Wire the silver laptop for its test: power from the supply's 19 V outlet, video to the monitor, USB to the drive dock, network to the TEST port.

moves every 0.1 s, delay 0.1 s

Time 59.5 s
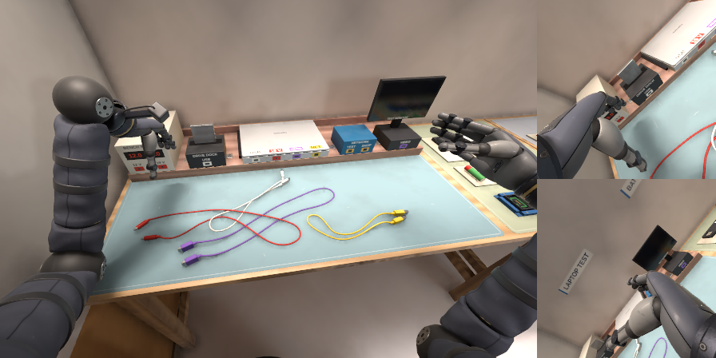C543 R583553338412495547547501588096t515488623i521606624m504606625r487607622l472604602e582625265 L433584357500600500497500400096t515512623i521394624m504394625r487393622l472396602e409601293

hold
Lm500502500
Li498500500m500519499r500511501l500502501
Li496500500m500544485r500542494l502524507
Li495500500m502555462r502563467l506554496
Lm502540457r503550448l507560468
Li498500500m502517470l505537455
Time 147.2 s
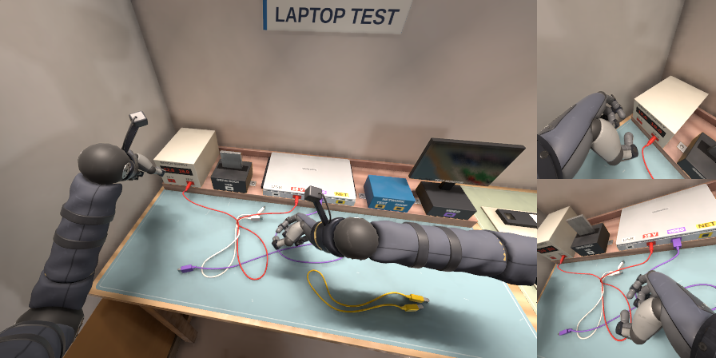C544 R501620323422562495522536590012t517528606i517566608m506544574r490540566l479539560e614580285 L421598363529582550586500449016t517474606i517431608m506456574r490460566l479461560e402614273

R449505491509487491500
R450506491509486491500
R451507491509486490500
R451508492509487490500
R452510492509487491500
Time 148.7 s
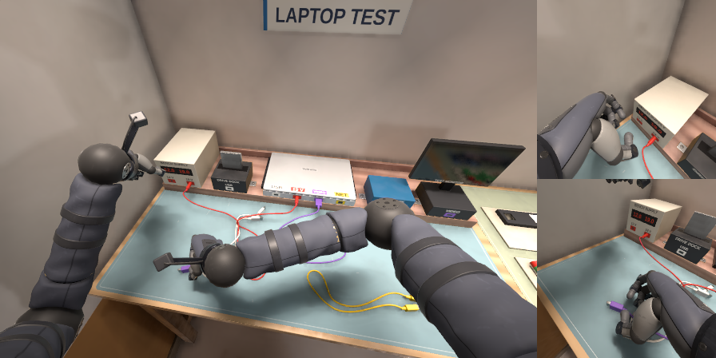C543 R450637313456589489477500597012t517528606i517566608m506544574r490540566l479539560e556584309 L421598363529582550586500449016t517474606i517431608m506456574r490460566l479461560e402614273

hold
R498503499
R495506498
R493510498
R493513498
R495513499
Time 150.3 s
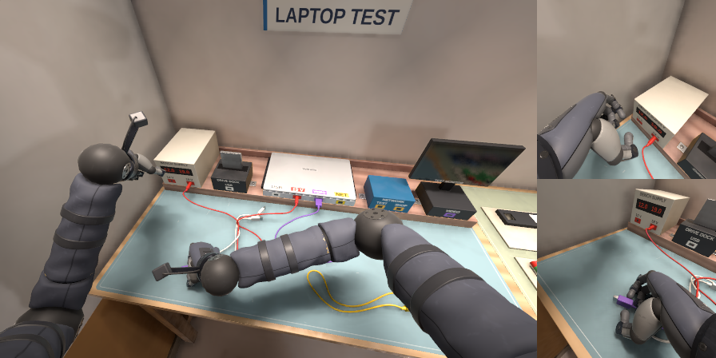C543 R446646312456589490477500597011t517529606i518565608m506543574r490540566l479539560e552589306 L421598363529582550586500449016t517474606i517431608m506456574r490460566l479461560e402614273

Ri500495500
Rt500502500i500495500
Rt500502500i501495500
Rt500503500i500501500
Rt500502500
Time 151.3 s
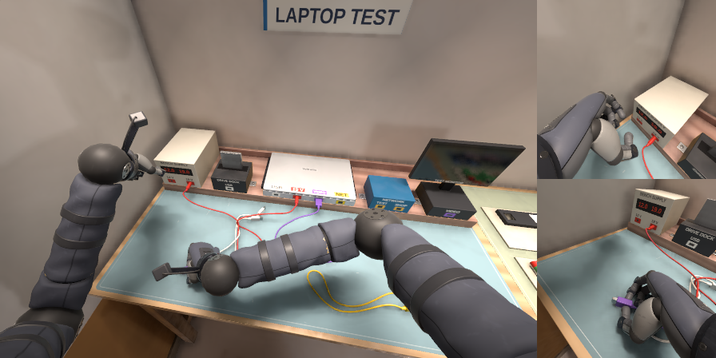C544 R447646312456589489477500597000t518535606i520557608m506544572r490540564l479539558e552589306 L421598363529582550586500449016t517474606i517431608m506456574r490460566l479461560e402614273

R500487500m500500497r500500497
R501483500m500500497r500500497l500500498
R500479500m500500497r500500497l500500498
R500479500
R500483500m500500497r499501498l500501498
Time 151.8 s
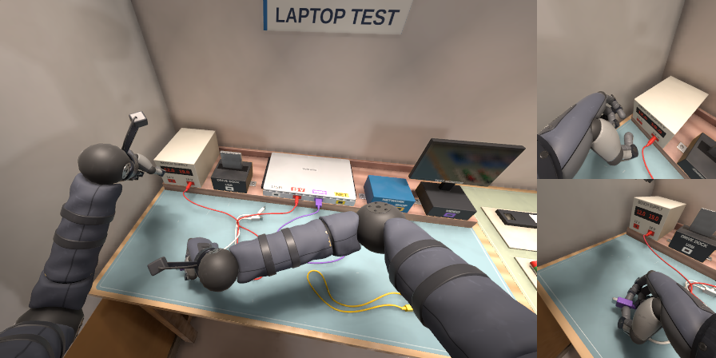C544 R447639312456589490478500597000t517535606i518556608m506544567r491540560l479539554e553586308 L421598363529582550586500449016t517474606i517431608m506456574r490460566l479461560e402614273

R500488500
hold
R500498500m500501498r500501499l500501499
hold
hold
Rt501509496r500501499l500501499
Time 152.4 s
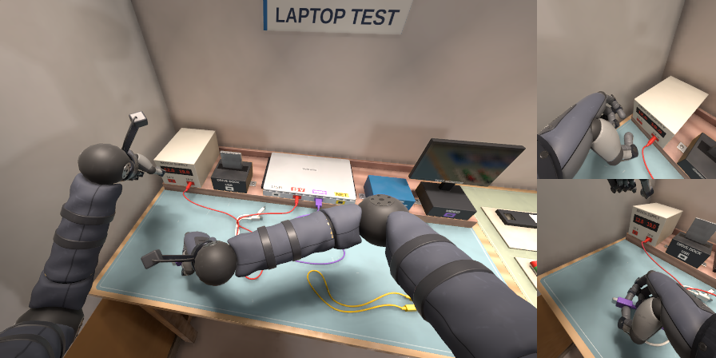C544 R447633313456589489477500597001t517535606i518556608m506545563r490541557l478541552e553583309 L421598363529582550586500449016t517474606i517431608m506456574r490460566l479461560e402614273

B500500497
B500500485
Rr499502499 B500500470
R502500500 L502500501 B500500462
B500500468
hold
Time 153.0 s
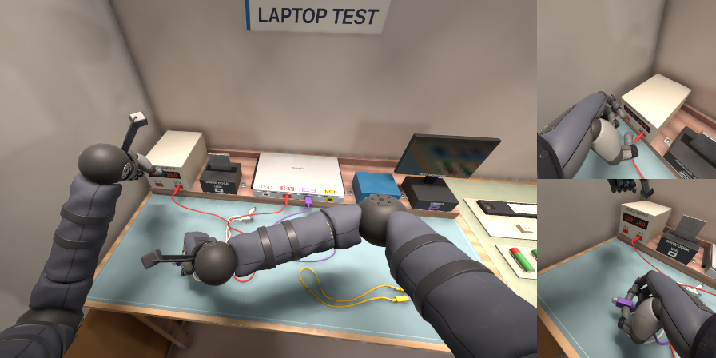C543 R447633313456589490478500597001t517535606i518556608m506545563r490543556l478542551e553583309 L421598363529582550586500449016t517474606i517431608m506456574r490460566l479461560e403614273

R498500499 L498500498
L497500498
hold
hold
hold
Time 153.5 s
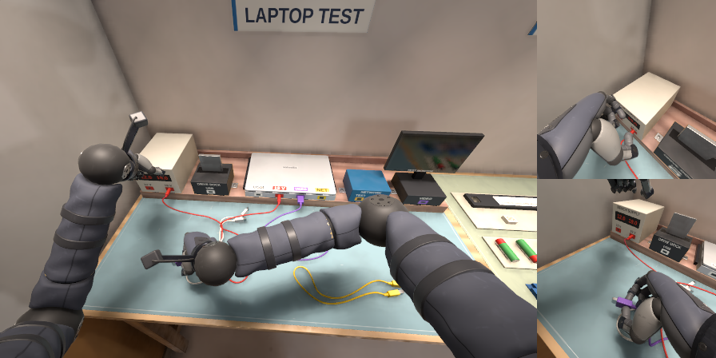C543 R447633312456589490477500597001t517535606i518556608m506545563r489543556l478542551e553583309 L422598363529582550586500449016t517474606i517431608m506456574r490460566l479461560e403614273

hold
hold
hold
hold
hold
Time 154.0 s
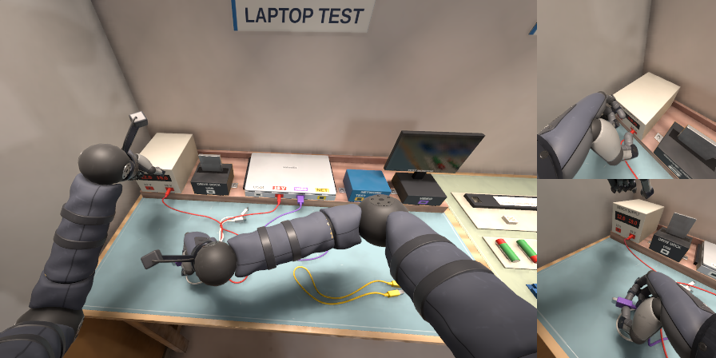C543 R447633312456589490477500597001t517535606i518556608m506545563r489543556l478542551e553583309 L421598363529582550586500449016t517474606i517431608m506456574r490460566l479461560e403614273

hold
hold
R505499499498500501500
R512497499496500502500
R522495499493501504500
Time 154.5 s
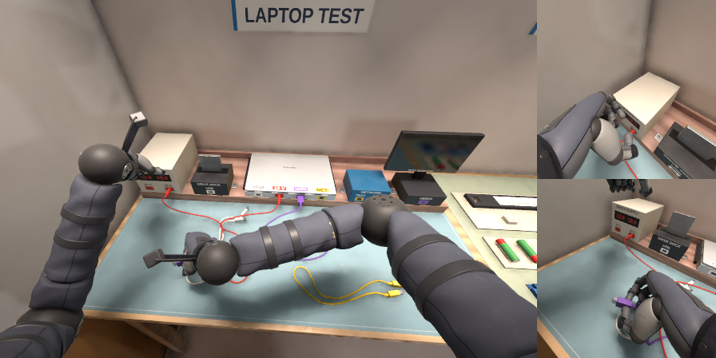C543 R448633312455588488478502597001t517535606i518556608m506545563r489543556l478542551e554583309 L421598363529582550586500449016t517474606i517431608m506456574r490460566l479461560e403614273

R530494498490502506500
R540494498487503507500
R547494497485503507500
R552494496484504507500
R554495495484506507500
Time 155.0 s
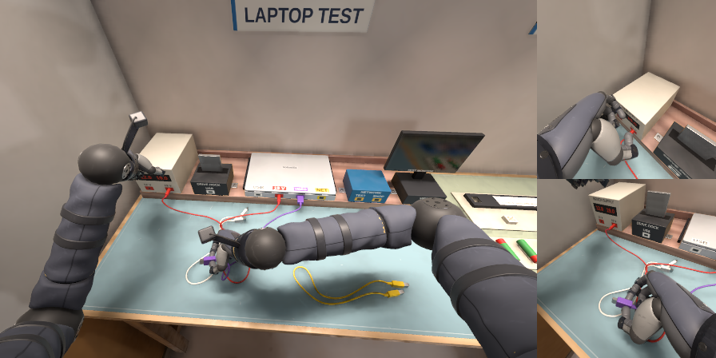C544 R467630310445579472481521596001t517535606i518556608m506545563r489543556l478542551e576582307 L421598363529582550586500449016t517474606i517431608m506456574r490460566l479461560e402614273

R555496495483507507500
R555496495483507506500
R555497496483508505500
R554498496484509505500e550480465
R554498497485510505500
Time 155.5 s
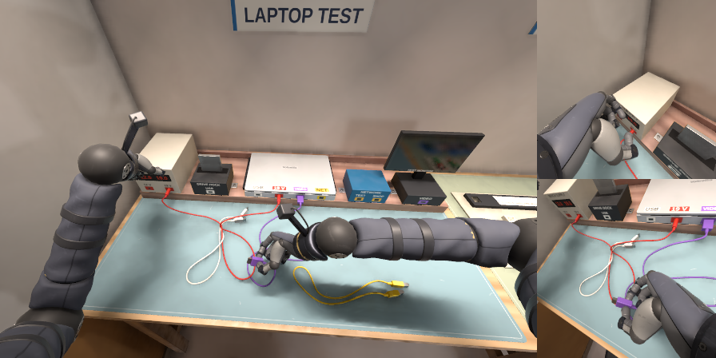C544 R496627308432561460490547588001t517535606i518556608m506545563r489543556l478542551e607578292 L421598363529582550586500449016t517474606i517431608m506456574r490460566l479461560e402614273

R555498499485510504500
R555499501485511503500
R555500503485512503500
R555500504485512504500
R555500506486512504500
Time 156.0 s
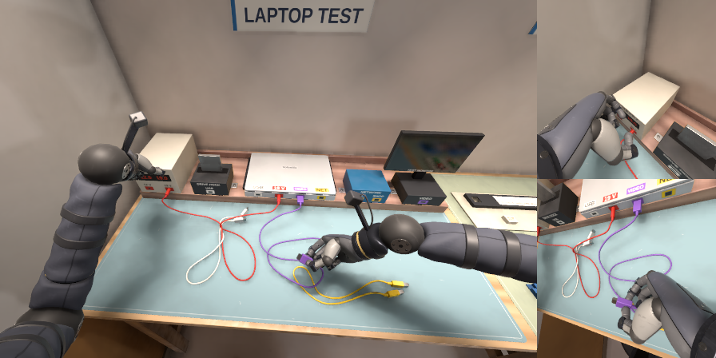C543 R525626308419545461503569572001t517535606i518556608m506545563r489543556l478542551e628568270 L421598363529582550586500449016t517474606i517431608m506456574r490460566l479461560e402614273

R555501508487513504500
R555501510487513504500
R555501512487513503500
R554501513487514503500
R553502515488514504500
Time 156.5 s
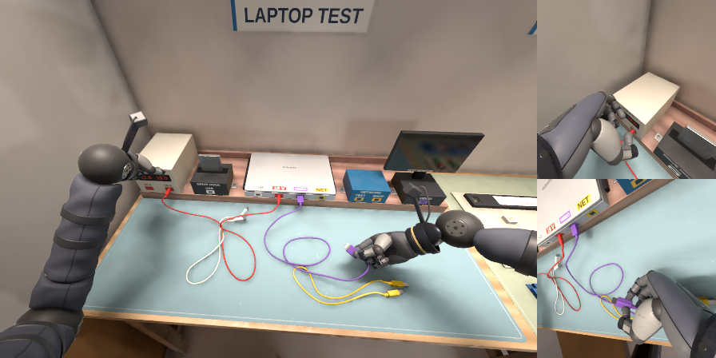C543 R554626314409531474514585552001t517535606i518556608m506545563r489543556l478542551e636563251 L421598363529582550586500449016t517474606i517431608m506456574r490460566l479461560e402614273

R553502516489514504500
R552502517490514504500
R552502518490515504500
R551503519490515504500
R551503520490515504500e499499507
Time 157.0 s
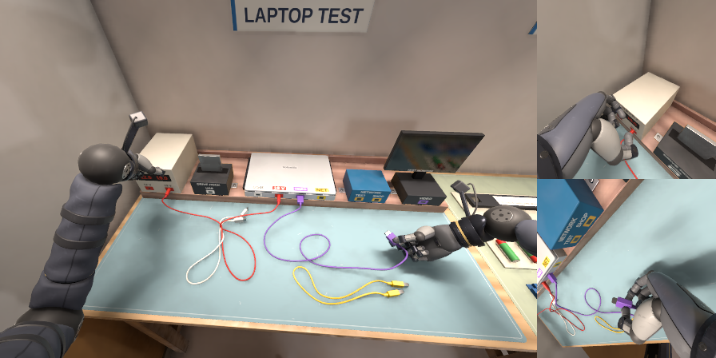C543 R582626324402520494518594529001t517535606i518556608m506545563r489543556l478542551e638561245 L421598363529582550586500449016t517474606i517431608m506456574r490460566l479461560e402614273

R550504519490515504500
R549503519491516504500
R546504519491516504500
R543504519492516505500
R537505517492515505500
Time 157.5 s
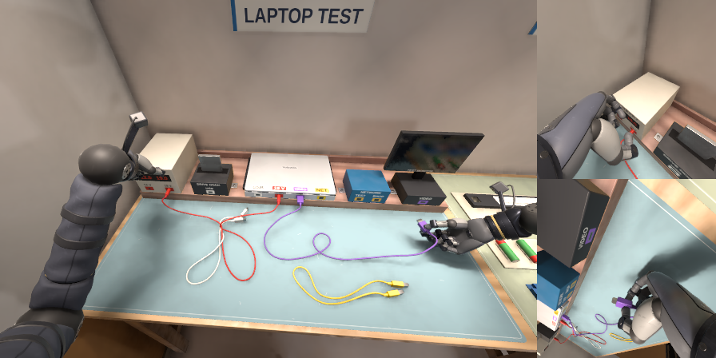C543 R608628335403513520515599508001t517535606i518556608m506545563r489543556l478542551e637563250 L421598363529582550586500449016t517474606i517431608m506456574r490460566l479461560e402614273

R531505516493514504500
R522506517494512503500
R514508516495510503500
R506509517497508503500
R502508517498507502500
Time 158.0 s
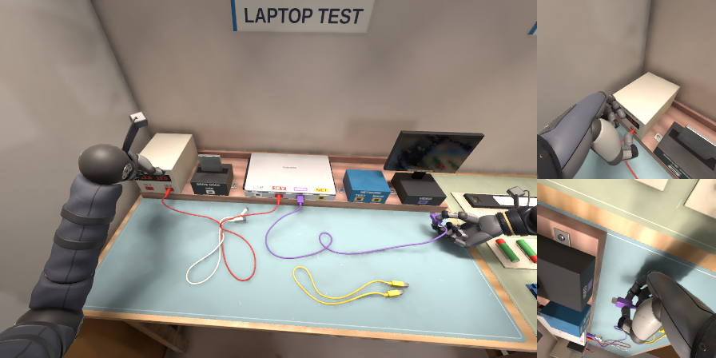C543 R621631345409510539508600494001t517535606i518556608m506545563r489543556l478542551e634567259 L421598363529582550586500449016t517474606i517431608m506456574r490460566l479461560e402614273

R500505514499504501500
R500503510499502500500
hold
hold
hold
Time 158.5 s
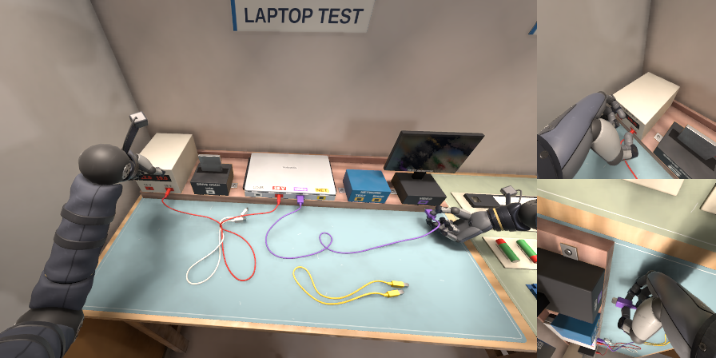C544 R621633350411509544506599492001t517535606i518556608m506545563r489543556l478542551e631571264 L421598363529582550586500449016t517474606i517431608m506456574r490460566l479461560e402614273

R500500503
R500500506500501500500
R499499507501501499500
R500499507501501499500
R500499506
R499500506500501499500
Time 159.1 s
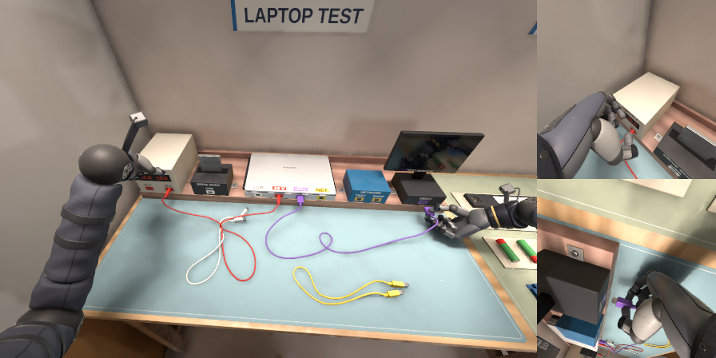C544 R621633353411509545507599492001t517535606i518556608m506545563r489543556l478542551e630571266 L421598363529582550586500449016t517474606i517431608m506456574r490460566l479461560e402614273

R499500506
R500500505
R501499504
R500499504
R500500504
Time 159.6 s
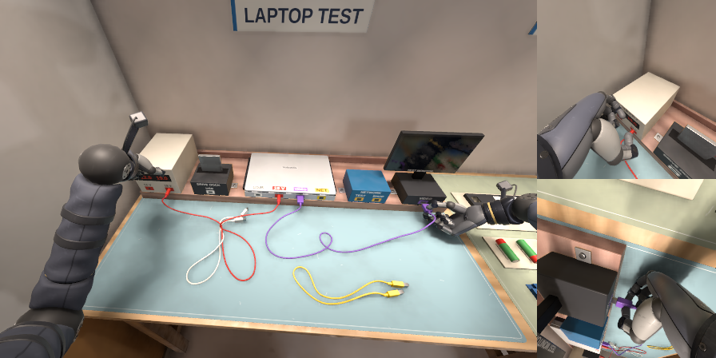C544 R621633356412510546508599492001t517535606i518556608m506545563r489543556l478542551e628572269 L421598363529582550586500449016t517474606i517431608m506456574r490460566l479461560e402614273

R500500504
hold
hold
hold
hold
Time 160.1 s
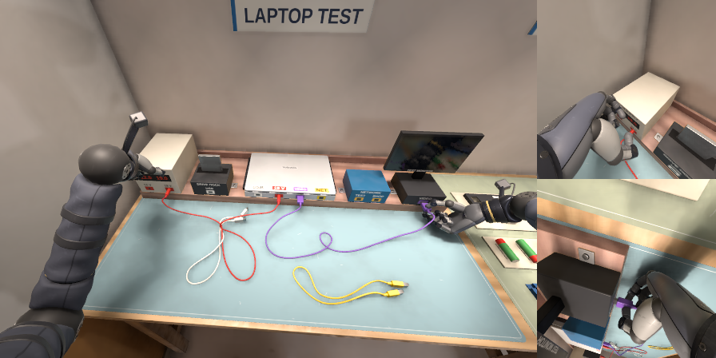C543 R621633357412510546508599492001t517535606i518557608m506545563r489543556l478542551e627572270 L421598363529582550586500449016t517474606i517431608m506456574r490460566l479461560e402614273

hold
R500500502t503514492i503485491m500500501r500500501l500500501
R501500504t504520487i505480486
R501499505t504521487i505480485
R500499506i505478484m500500499l501500500
R500499506t504521487r500500499
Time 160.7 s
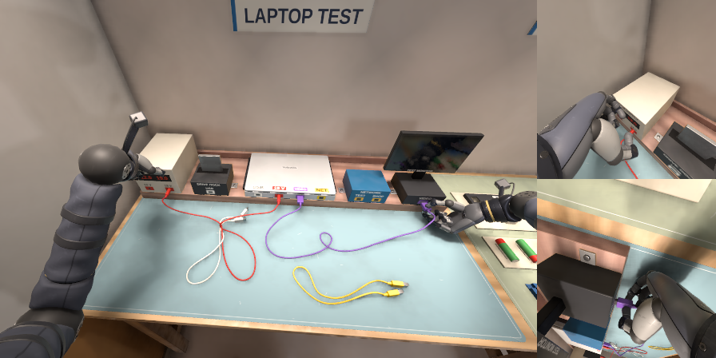C543 R622633358412510546508599492000t517535606i518557609m506545564r490543557l478542552e627573272 L421598363529582550586500449016t517474606i517431608m506456574r490460566l479461560e402614273

R501498507
R501498509
R500499509
R500498508
hold
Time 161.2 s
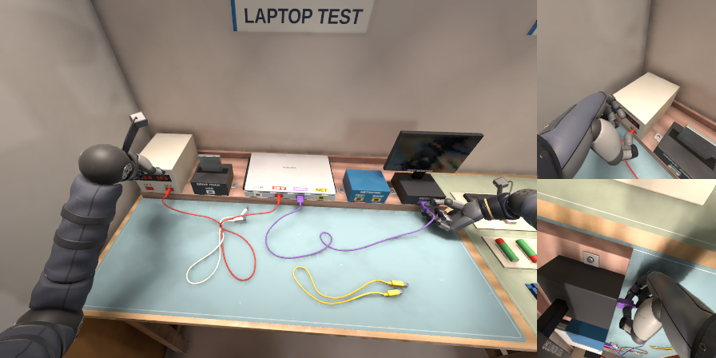C543 R622634360412511546508599492000t515536606i518557609m506545563r490543556l478542551e625574274 L421598363529582550586500449016t517474606i517431608m506456574r490460566l479461560e402614273

hold
R499497507498504501500
R499496507495507501500
R499496507496506500500
hold
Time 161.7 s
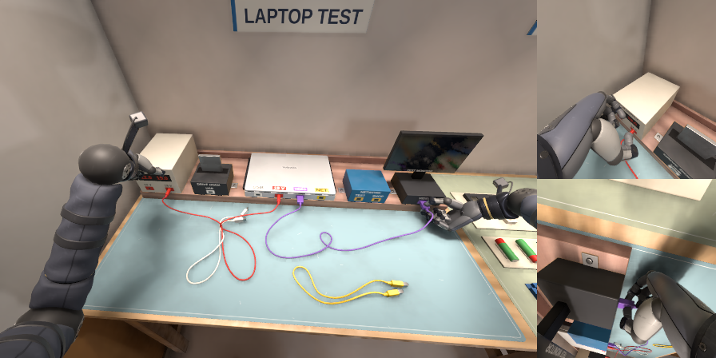C543 R622633360414512549506599487000t514536606i518557609m506545563r490543556l478542551e626573273 L421598363529582550586500449016t517474606i517431608m506456574r490460566l479461560e402614273

hold
R500499504t506516491i504482488 L504500500500502500500
R501500501500500500500t502506497i501493496 L509498498501504499500
R501500500t500499500i500501500 L515497496501507498500
Rt500498500i500502500 L521496493502510497500
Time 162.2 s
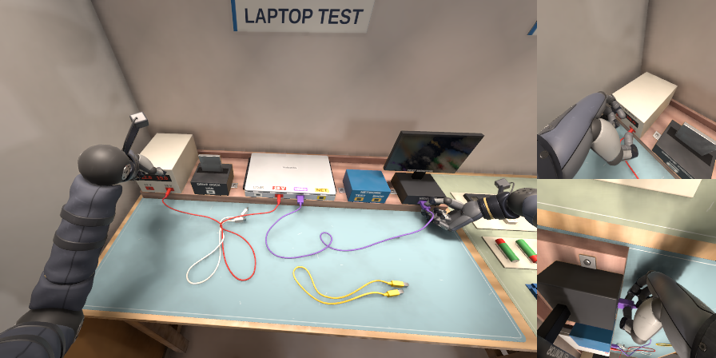C543 R622633360415513551506599485000t515536606i518557609m506545563r490543556l478542551e627572272 L423597362531581550585500447016t517474606i517431608m506456574r490460566l479461560e403614273

Rt500496501i500504500 L527494490503513497500
Rt500495501i499504500 L532494488503515496500
R503499498t501493501i499508499m500499505r500498503l501498502 L534495487503516496500
R507498497t502497500i499506499m500498507r500498506l501498503 L534497487503516496500
R513495495i500503499m500499509r500498506l500498506 L530498489503515496500
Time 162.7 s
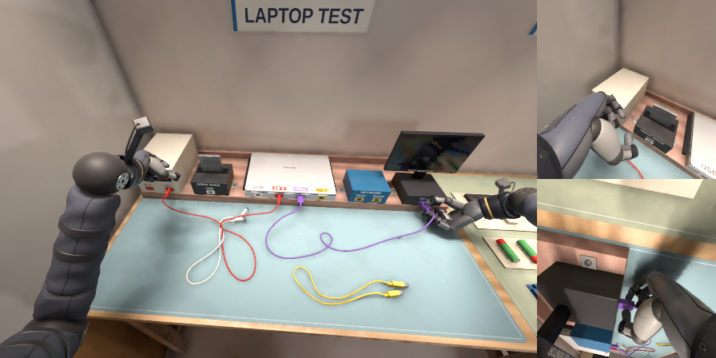C544 R622633359415513551506599485009t514529607i518563609m506544564r490542557l478541552e627572271 L438595357547577544570499428016t517475606i517431608m506456574r490460566l479461560e405617270

R516493493t502501499i500501499m500500506r500500502 L524499491503512497500
R515487487t501500500m500501504r500500502l500500503 L517500494502508497500
R511482480t501500500r500500502l501500502e515483477 L511500496501506498500
R506480470 L505499497
R501480463m500500501r500500502l501500502
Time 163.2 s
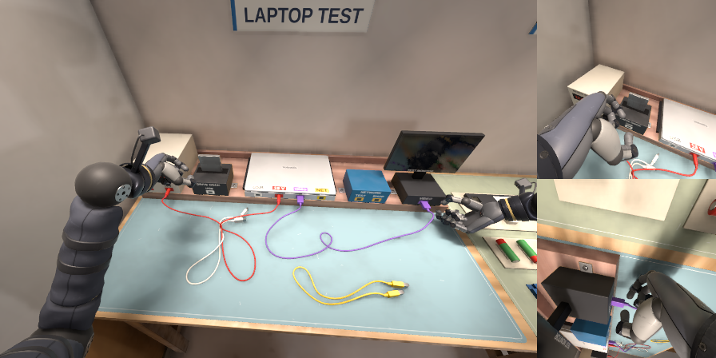C544 R629628354415513551506599485012t517528606i517566608m506544573r490541563l478539558e630568267 L451594352559572537554499416016t517474606i517431608m506456574r490460566l479461560e407620267

R499480459r500500502l500500501
R498481459
R498484463
R498486470
R498490478 L500500501
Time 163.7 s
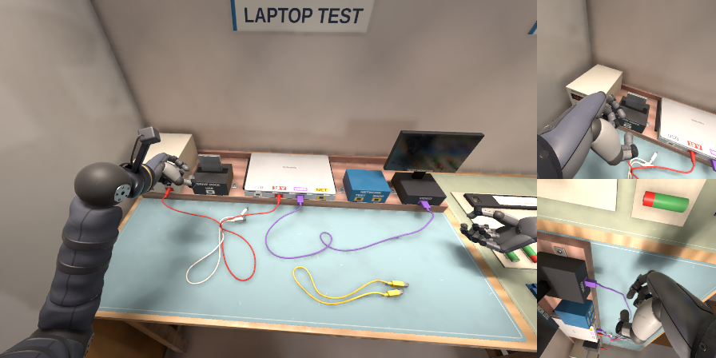C543 R629618334415513552507599485011t517528606i517566608m506543574r490541565l478539560e638558242 L451594352559572537554499416016t517474606i517431608m506456574r490460566l479461560e407620268

R499493485
R499497492
hold
R500500500
hold
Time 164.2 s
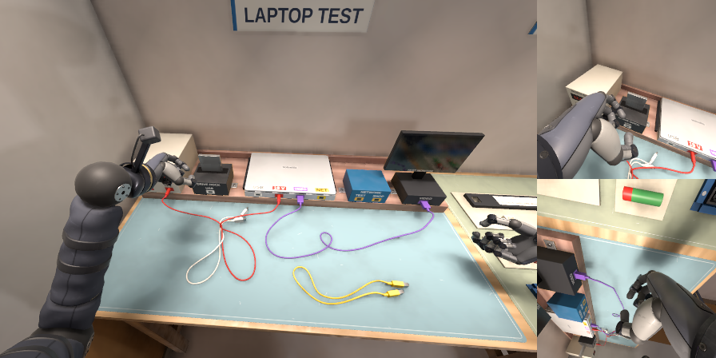C543 R629615326415513551506599485011t517528606i517566608m506543574r490541565l478539560e639555234 L451594352559572537554499416016t517474606i517431608m506456574r490460566l479461560e407620268

B500500501
B497500509
B492500523
R499499500 B487500540
R498498500 L497499497 B483499554
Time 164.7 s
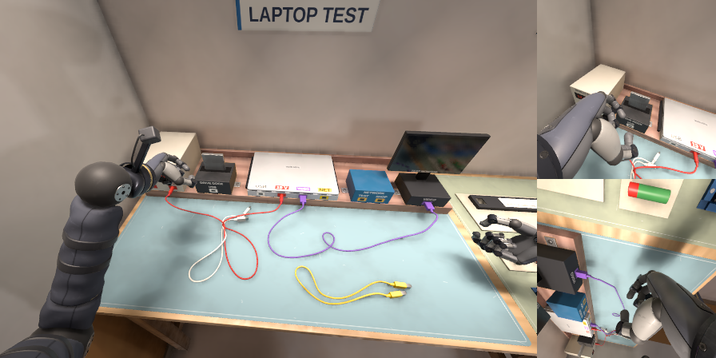C544 R629615326415513551506599485011t517528606i517566608m506543574r490541565l478539560e639555234 L451594352559572536554499416016t517474606i517431608m506456574r490460566l479461560e406620267

R497499500 Le496498498 B480499564
L498500499 B478499570
R500500500 B477498571
B477498569
B479499561
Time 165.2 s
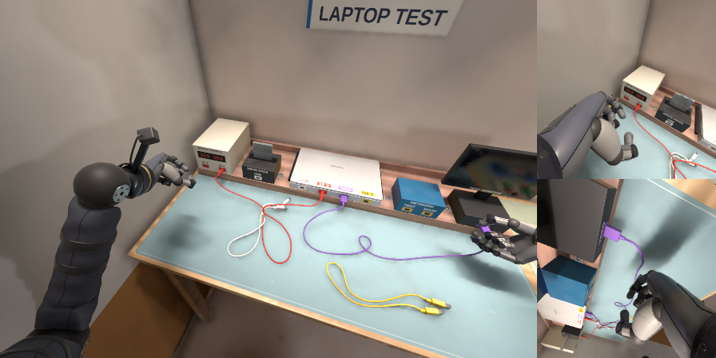C544 R628615327415513551506599485011t517528606i517566608m506543574r490541565l478539560e639555235 L451594352559572536554499416016t517474606i517431608m506456574r490460566l479461560e406619267

B483499549
B488499537
R501501500 L502500501 B494500522
R501501500 L502501502
R502501499 L502501502
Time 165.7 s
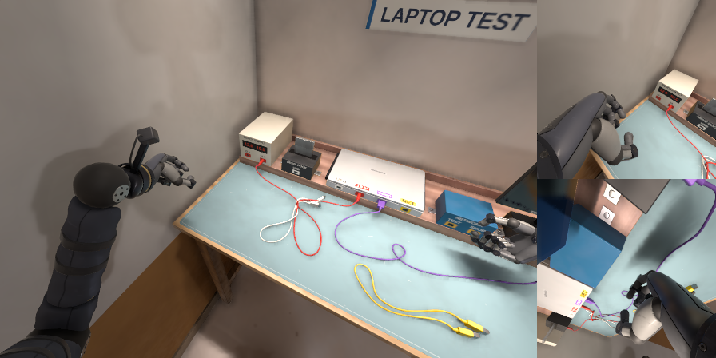C543 R628614327415513551506599485011t517528606i517566608m506543574r490541565l478539560e639556235 L451594352559572537554499416016t517474606i517431608m506456574r490460566l479461560e406619268

hold
hold
hold
hold
hold
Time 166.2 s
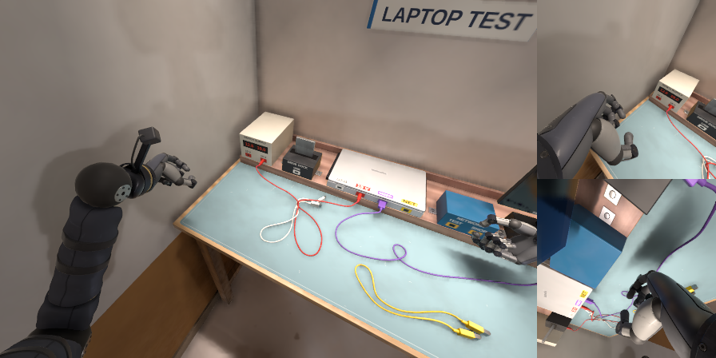C543 R629615326415513551506599485011t517528606i517566608m506543574r490541565l478539560e639555235 L451594352559572537554499416016t517474606i517431608m506456574r490460566l479461560e406619268

hold
hold
R495500502499500498500t500499500
R489500506498500495500
R482500510498501492500
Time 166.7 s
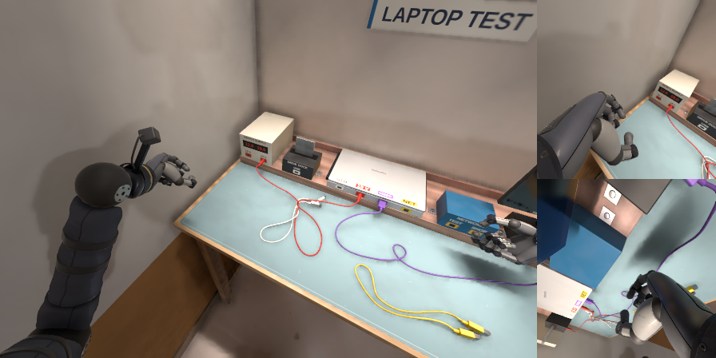C543 R628615327415514551507599485012t517528606i517566608m506543574r490541565l478539560e639555235 L451594352559572537554499416016t517474606i517431608m506456574r490460566l479461560e406619268

R475501513497501489500
R468501516495501486500
R463502519494501483500
R460501522494501482500
R459502523494502482500
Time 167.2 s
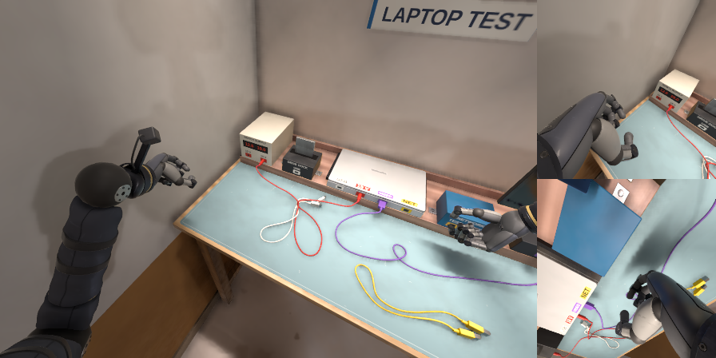C543 R614617334421536550529593477012t517528606i517566608m506543574r490541565l478539560e639555237 L451594352559572537554499416016t517474606i517431608m506456574r490460566l479461560e406619268

R459502522495502481500
R459502522495502481500
R459502522494502481500e487501550
R458502522494502481500e481502555
R458502522494502481500e475501558
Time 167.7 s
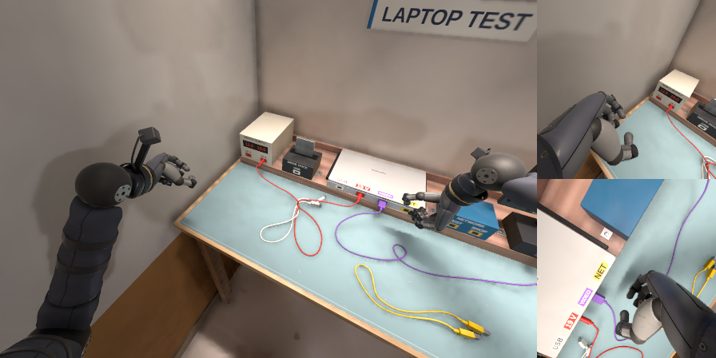C543 R593619346440565547557576468012t517528606i517566608m506543574r490541565l478539560e635558258 L451594352559572537554499416016t517474606i517431608m506456574r490460566l479461560e406619268

R457504522494502482500
R458503523494502482500
R457504522494502482500
R456504522494502481500
R456505523494501481500
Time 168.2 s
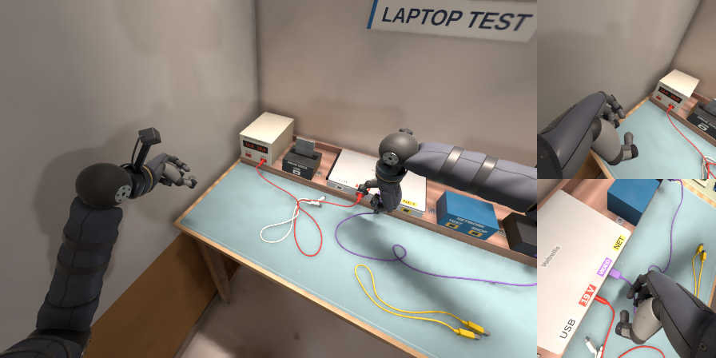C544 R571621357468586540577548459012t517528606i517566608m506543574r490541565l478539560e617559288 L451594352559572537554499416016t517474606i517431608m506456574r490460566l479461560e406619267

R457507523494501482500
R459509522494501483500
R464513519494501484500
R469516516495501485500
R477518513497501488500
